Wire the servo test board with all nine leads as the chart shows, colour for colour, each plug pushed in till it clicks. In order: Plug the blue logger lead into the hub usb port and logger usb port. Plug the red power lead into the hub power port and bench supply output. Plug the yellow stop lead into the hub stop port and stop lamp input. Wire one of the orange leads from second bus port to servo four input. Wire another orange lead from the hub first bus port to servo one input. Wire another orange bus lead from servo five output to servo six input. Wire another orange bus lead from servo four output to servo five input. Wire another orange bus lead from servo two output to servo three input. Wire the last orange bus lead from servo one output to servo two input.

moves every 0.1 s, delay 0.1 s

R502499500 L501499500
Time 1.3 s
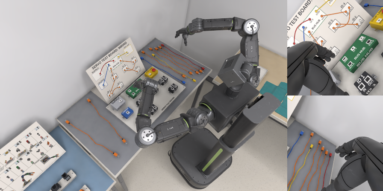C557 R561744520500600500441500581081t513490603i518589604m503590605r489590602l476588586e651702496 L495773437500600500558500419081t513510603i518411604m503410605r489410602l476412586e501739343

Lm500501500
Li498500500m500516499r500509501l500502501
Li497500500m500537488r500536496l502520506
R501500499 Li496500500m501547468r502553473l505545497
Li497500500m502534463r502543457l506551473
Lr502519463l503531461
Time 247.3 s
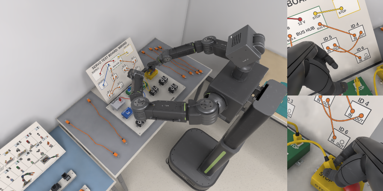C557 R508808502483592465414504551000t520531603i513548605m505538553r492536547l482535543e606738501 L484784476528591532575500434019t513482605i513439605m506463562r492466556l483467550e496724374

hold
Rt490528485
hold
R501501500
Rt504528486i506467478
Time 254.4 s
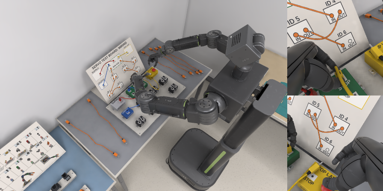C557 R512794509483592465414504551018t513518605i513560606m505536562r492533555l482533550e612731507 L488807485533591527564500423004t512473605i513449606m506463562r492466556l483467550e504734390

Lt501487495i502512495m500500499r500500498l500500499
Lt502479492i503519491m500500497l500500498
Lt503477490i504521490r500500497
Li500521490m500500497l500500498
Lt506479491m500500497r500500498l500500498
Lt507480492r500500498
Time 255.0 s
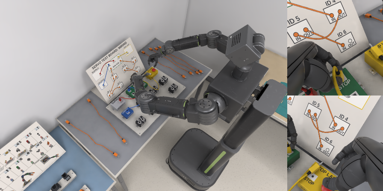C557 R512794509483592465414504551018t513518605i513560606m505536562r492533555l482533550e612731507 L489807485533591527563500423000t508469603i517452605m506463559r492466553l482467548e504734390

Lm500500497r500500498l500500498
hold
Lt508479491i502521490m500500498r500500498l500499498
Lm500500498r500500498
hold
L499499498501500501500t508479492m500499498r500499498l500499498
L499498497
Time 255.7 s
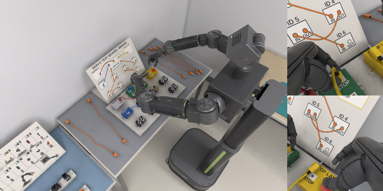C557 R512794509483592465414504551018t513518605i513560606m505536562r492533555l482533550e612731507 L489807485533591526563500423000t507469603i515452605m506463554r492466549l482466544e504734390

L499497497
L499496497
L499494498r499499499
L499493498
L500490498
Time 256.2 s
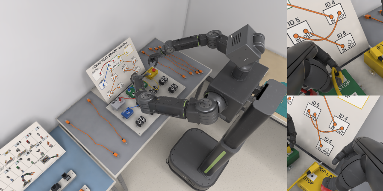C557 R512794509483592465414504551018t513518605i513560606m505536562r492533555l482533550e612731507 L489806485532591527563501423000t507470604i515452605m506462552r492465547l482465543e504734389

L500488498
L500484498
L500481498
L500479498
L501480498
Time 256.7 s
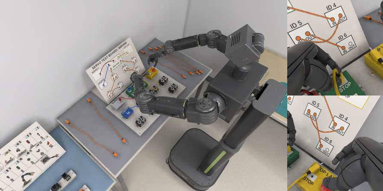C557 R512794509483592465414504551018t513518605i513560606m505536562r492533555l482533550e612731507 L488803485532591527563501423000t506470604i515452605m506462552r491465547l482465542e503732388

L502485499r500499500
L502489500
L502493499
Lt508483493
L502497498
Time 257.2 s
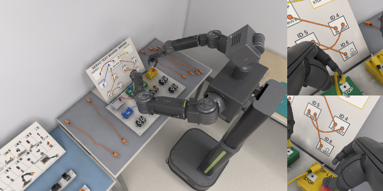C557 R512794509483592465414504551018t513518605i513560606m505536562r492533555l482533550e612731507 L488798485532591527563501423000t506465602i515457603m506462552r491464547l482465542e501729386

hold
Lt506491496i501508496
Li501506497
Lt505507505i498490506m500501510r500502509l501502508
Lt505507505i498491505
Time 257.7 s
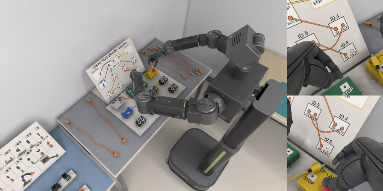C557 R512794509483592465414504551018t513518605i513560606m505536562r492533555l482533550e612731507 L488797485532591527563501423000t508456599i516466600m506462552r491464547l482465542e501729386

Li498493504
Lt506499500i500501500m500500502r500500501l500500501
Lt506500500i500499500m500500497r500500497l500500498
R501498499t500499500i500501500 L501498499m500500497r500500498
R503492498501497500500 L501493498t505507501i499492502m500500499l500500499
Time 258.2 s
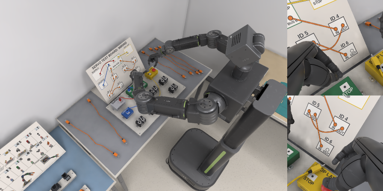C557 R512794509483592465414504551018t513518605i513560606m505536562r492533555l482533550e612731507 L488797485532591527563501423000t507460602i515462603m506463561r491466555l482467549e501729386

R506484498502494501500 L501485497t505517502i499482503m500500502r500500501l500500501
R510470496504489501500 L501472496t505524502i499475503m500500503r500500502
R514459494506484502500 L501460494t504522502
R517456491508480502500 L500450493i499489500l500500501
R520461488508478502500 L500446491t500504500e489470486
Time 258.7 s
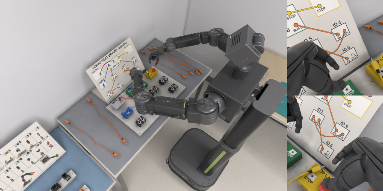C557 R514786508485593467410501543019t513517605i513561606m505536562r492533555l482533550e616728509 L488790484532591527563501423017t512481604i514440606m506463562r491466555l482467549e499725383

R520472484508477502500 L500448485t501501500
R521483481508477502500 L500451479i499501500
R521490479508476502500 L499456470
R522494477509476501500e512494504 L498459462
R522496477509476502500 L498463456
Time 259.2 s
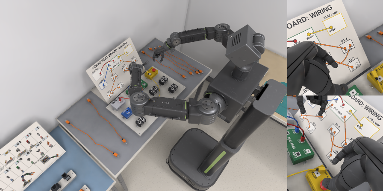C557 R522776503491596475401495513019t513517605i513561606m505536562r492533555l482533550e623723513 L487770478531591528564501423023t512485604i513437606m506463562r491466555l482467550e494714374

R522496477509476502500 L498464454
R522496477508476502500 L498465453
R522496478508477501500 L498465453499501499500
R522497478508477501500 L498466453
R522497478508477502500e505499501 L499468453e506486456
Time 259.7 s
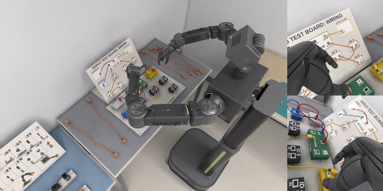C557 R531774494496599485402493479019t513517605i513561606m505536562r492533555l482533550e629722514 L486755460531591528564501423022t512485604i513437606m506463562r491466555l482467550e493707355

R522497477508476502500e507498501 L501473451e509489455
R522497477508476502500 L503479449e512491454
R523496478508476502500 L505487447e515499451
R523497478508477501500 L507493445500501499500e519501451
R522497478508478502500 L508497446
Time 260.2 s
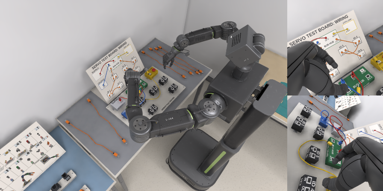C557 R540773486496600496415494448019t513517605i513561606m505536562r492533555l482533550e633721515 L486745441532591527563501423022t512485604i513437606m506463562r491466555l482467550e497703335

R520497480508479501500 L508499448
R517497484506483501500 L507500457
R513498488505487501500 L505500468
L503500481
R504499497501496500500
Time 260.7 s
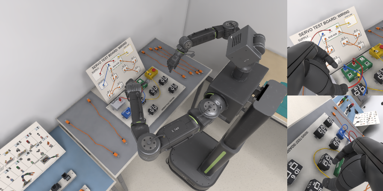C557 R547772478494600505432499427019t513517605i513561606m505536562r492533555l482533550e635720515 L488745422532591527563501422022t512485604i513437606m506463562r491466555l482467550e505705318

hold
hold
hold
hold
hold
hold
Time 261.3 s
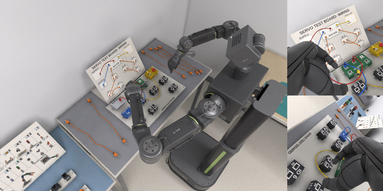C557 R547772478493600506434500425019t513517605i513561606m505536562r492533555l482533550e635720515 L488745419533591527563500422022t512485604i513437606m506463562r491466555l482467550e506705316

L501500501
hold
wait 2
R495502503500501500500t500501500i500499500
R488504508499503499500
R475508515497506498500
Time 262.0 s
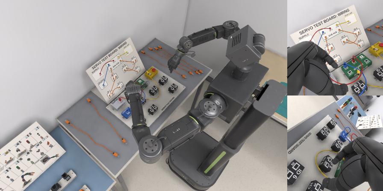C557 R547772478494600506434500425019t513517605i513561606m505536562r492533555l482533550e634720515 L488745420533591527563500422022t512485604i513437606m506463562r491466555l482467550e506705316

R464511523496509497500
R455514528495512497500
R451515531495513496500e456507489
R449516532495514496500
R449517532495514496500
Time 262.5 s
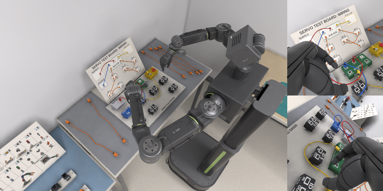C557 R533777487498600500425499433018t513518605i513561606m505536562r492533555l482533550e622723512 L488745420533591527563500422022t512485604i513437606m506463562r491466555l482467550e506705316

R450522530495514496500
R453527528495514497500
R457533525496513497500 L502499500
R462536521496513497500
R470532516497510497500
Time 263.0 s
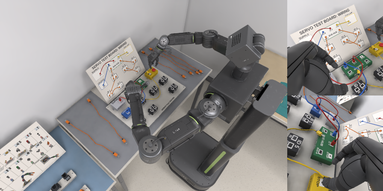C557 R513786499504600491414499448018t513518605i513561606m505536562r492533555l482533550e601729502 L488745420533591527563500422022t512485604i513437606m506463562r491466555l482467550e506705316

R480525510498508498500
R490515505
hold
R501502500
hold
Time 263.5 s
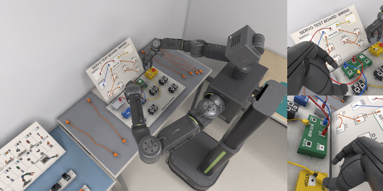C557 R504796503506599487410500457018t513518605i513561606m505536562r492533555l482533550e583731486 L488745420533590527563500422022t512485604i513437606m506463562r491466555l482467550e506705316

hold
hold
hold
R503501499503501501500t500501500i500499500
R503504499506501503500
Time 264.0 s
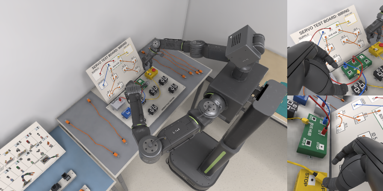C557 R504796503506599488410500457018t513518605i513561606m505536562r492533555l482533550e582731485 L488745420533590527563500422022t512485604i513437606m506463562r491466555l482467550e506705316

R505509498511501505500
R505513497515500508500
R506516496516500508500
R505518495515500508500e519504514
R504517496510500506500
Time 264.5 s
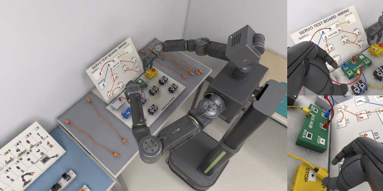C557 R504800503500600503409501458017t513519605i513560606m505536562r492533555l482533550e593734494 L488745420533590527563500422022t512485604i513437606m506463562r491466555l482467550e506705316

R503516497506500504500
R502513499
R502509499
R502505500
R502502500
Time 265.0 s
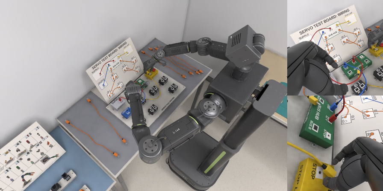C557 R505806503494599513409500458017t513519605i513560606m505536562r492533555l482533550e595736495 L488745420533590527563500422022t512485604i513437606m506463562r491466555l482467550e506705316

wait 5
R502498500
hold
hold
hold
R502499500t500503500i500495500
Rt500506500i500493500
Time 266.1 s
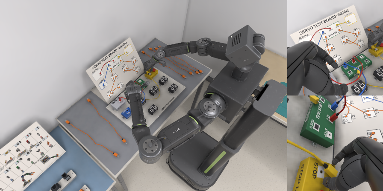C557 R505807503494599513409500458017t513519605i513560606m505536562r492533555l482533550e595736495 L488745420533590527563500422022t512485604i513437606m506463562r491466555l482467550e506705316

Ri500493500
Rt500505500i501493500
Rt500505500i501493500
Rt500505500i501493500
Rt500502499i500494499
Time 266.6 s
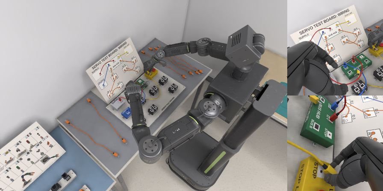C557 R505807503494599513409500458005t513526605i514550606m505536562r492533555l482533550e595736495 L488745420533590527563500422022t512485604i513437606m506463562r491466555l482467550e506705316

R502499500t500508497i501490496m500500499
Rt501515495i502484493m500500497r500500498l500500498
Rt502522492i504481491l501500498
Rm500500497r500500497
Rm500500497l501500498
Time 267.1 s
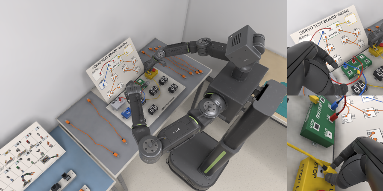C557 R505807503494599513409500458002t512527605i513547605m506536560r492533554l482533548e595736495 L488745420533590527563500422022t512485604i513437606m506463562r491466555l482467550e506705316

Rt503521492r500500498
Rm500500497r500500498l500500498
hold
Rt503520492m500500498r500500498l500500498
Rm500500498r500500498
R502495499
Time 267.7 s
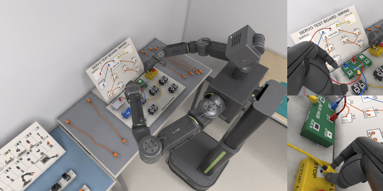C557 R505807503494599513409500458002t512527604i513547606m506537555r492533550l483533545e595736495 L488745420533590527563500422022t512485604i513437606m506463562r491466555l482467550e506705316

R503487498
R506474497m500501499r499501499l500501499
R511460495
R520451495500499501500
R531448494499499502500
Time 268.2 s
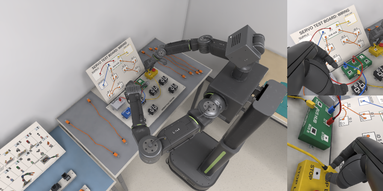C557 R506801502494599513409500458002t512528604i513547606m506538553r492534548l482534544e598732499 L488745420533590527563500422022t512485604i513437606m506463562r491466555l482467550e506705316

R543449494499498502500r500501499l500501499e548468533
R551452494498498503500e554471530
R557454495498498503500e560472526
R559456495497498503500
R561459496497497504500
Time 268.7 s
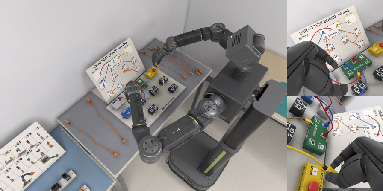C557 R521781500490599513410496457002t512528604i513547606m506538553r492535547l482535543e618720512 L488745420533590527563500422022t512485604i513437606m506463562r491466555l482467550e506705316

R563463499497497505500
R565467502497496507500
R567471504496495508500
R565472505496495509500
R559472505496495508500
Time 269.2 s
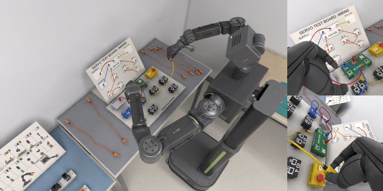C557 R546766500481598509413487453002t513528604i513547606m506538553r492535547l482535543e647714515 L488745420533590527563500422022t512485604i513437606m506463562r491466555l482467550e506705316

R546469505496496508500
R531464503496496507500
R517460502497496507500
R508458501497496506500
R504456500497496506500
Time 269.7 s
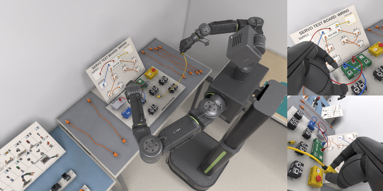C557 R563753501469595503417475449002t513528604i513547606m506538553r492535547l482535543e668710510 L489745420533591527563500422022t512485604i513437606m506463562r491466555l482467550e506705316

R502455500497497506500
R501455499497497507500
R498455498497497507500e500491501
R494455497498497507500e494491504 L502500500
R489455495498496507500e489492504 L503501502
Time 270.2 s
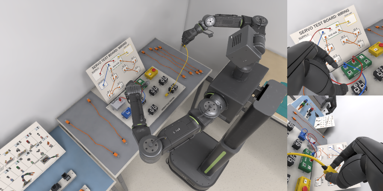C557 R563735501461592498422466447002t513528604i513547606m506538553r492535547l482535543e670708509 L488745420533591527563500422022t512485604i513437606m506463562r491466555l482467550e506705316

R486454494497496507500e485493506 L508503509
R484454494497496507500 L515506520500499500500
R483454493497497507500 L525509533
R483454493497497507500 L533513545500498500500
R483454493497497507500 L539515552500497500500
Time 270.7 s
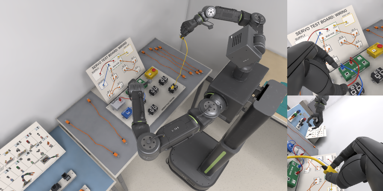C557 R557716499453588493429457444002t513528604i513547606m506538553r492535547l482535543e665704512 L492747425533591527563500423022t512485604i513437606m506463562r491466555l482467550e503705320

R483454493498497508500 L542517556500497500500
R482453494498497508500e477489505 L543517557500497500500e479506564
R481452494497496508500 L544517558501497500500e482507569
R478450497497496508500 L544517558501497501500
R474447501497496509500 L544517558501497501500
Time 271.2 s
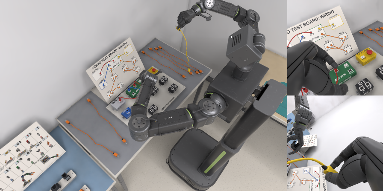C557 R549698497445582488436449443002t512528604i513547606m506538553r492535547l482535543e655700514 L508754447532591527566499425022t512485604i513437606m506463562r491466555l482467550e494707343

R471445505497496510500 L542516555
R469445507497496510500e456485501 L538515550501497500500
R472451506497497509500e460485499 L531512540
R478461504497498507500e467487498 L521508527
R486474501498498505500e477491498 L512504514
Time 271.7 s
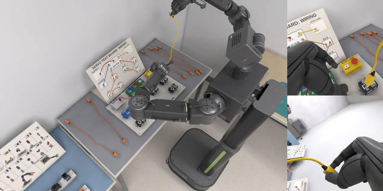C557 R537676499436575480446439442002t512528604i513547606m506538553r492535547l482535543e639695515 L524760469531591528569500427022t512485604i513437606m506463562r491466555l482467550e494712371

R492485500 L506501506
hold
hold
hold
R501500498
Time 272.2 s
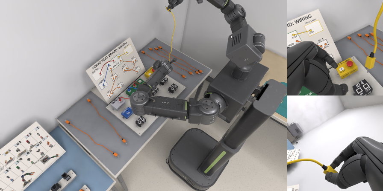C557 R533669500434572478450436442002t512528604i513547606m506538553r492535547l482535543e634692515 L527761473531591529569500428022t512485604i513437606m506463562r491466555l482467550e495714376

R501500498
hold
hold
L500500498
R500500497 L499500497
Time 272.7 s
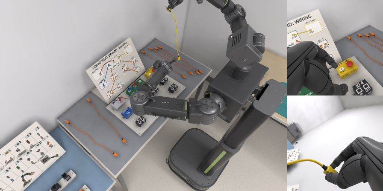C557 R533670500434571478450436442002t512528604i513547606m506538553r492535547l482535543e634693515 L527761473531591529569500428022t512485604i513437606m506463562r491466555l482467550e495714376

hold
hold
hold
Rt504519493r500501500
hold
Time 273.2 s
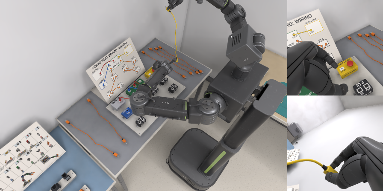C557 R533670499434571478450436442002t512528604i513547606m506538553r492535547l482535543e634693515 L527761473531591529569500428022t512485604i513437606m506463562r491466555l482467550e495714375

hold
hold
L501499499
hold
hold
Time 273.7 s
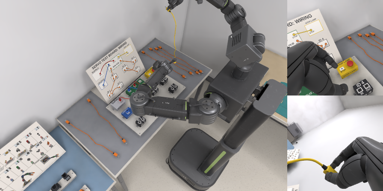C557 R533670499434571478450436442002t513528604i513547606m506538553r492536547l482535543e634693515 L527761473531591529569500428022t512485604i513437606m506463562r491466555l482467550e495714375

hold
hold
hold
hold
hold
